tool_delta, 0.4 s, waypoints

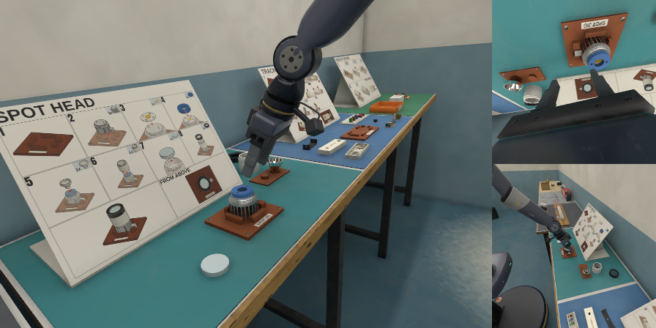R 3 211 562, -38 90 19, -46 -1 -89, 62. Base. Camera 308, -3 35 94, 100 8 0

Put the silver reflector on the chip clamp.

R494337522514500528500 B500500500
